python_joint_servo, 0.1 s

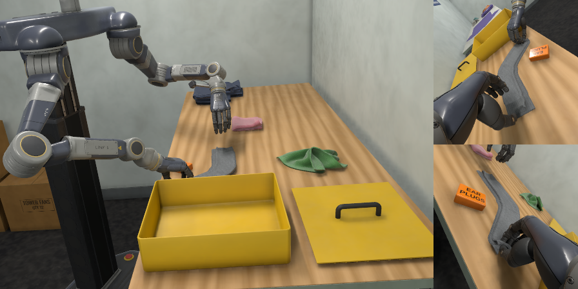R joints 64 55 -130 106 21 -24 27, 374 -53 14, 12 15 -98, 60 78 19, 4, tips 16 41 121, 21 59 124, 4 62 124, -13 61 121, -28 63 109. L joints 89 55 -91 96 92 -73 -65, 397 278 99, 2 -7 -100, -38 92 -7, 49, tips 15 -15 124, 21 -79 125, 4 -79 125, -12 -80 122, -28 -82 110. Torso joints 625. Base. Camera 947 -1119 639, -34 86 -38, 94 34 -8
right.servo_j([1.120, 0.968, -2.260, 1.852, 0.371, -0.412, 0.478])
right.gripper.move(0.004)
right.move_thumb(0.016, 0.041, 0.121)
right.move_index(0.021, 0.059, 0.124)
right.move_middle(0.004, 0.062, 0.124)
right.move_ring(-0.013, 0.061, 0.121)
right.move_little(-0.028, 0.063, 0.109)
left.servo_j([1.545, 0.959, -1.592, 1.679, 1.601, -1.277, -1.136])
left.gripper.move(0.049)
left.move_thumb(0.015, -0.015, 0.124)
left.move_index(0.021, -0.079, 0.125)
left.move_middle(0.004, -0.079, 0.125)
left.move_ring(-0.012, -0.080, 0.122)
left.move_little(-0.028, -0.082, 0.110)
torso.move(0.625)
base.move(0.000, 0.000, 0.000)

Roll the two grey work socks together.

right.servo_j([1.159, 0.942, -2.277, 1.844, 0.333, -0.371, 0.465])
right.gripper.move(0.000)
right.move_thumb(0.016, 0.044, 0.121)
right.move_index(0.021, 0.056, 0.124)
right.move_middle(0.004, 0.060, 0.124)
right.move_ring(-0.013, 0.059, 0.121)
right.move_little(-0.028, 0.061, 0.109)
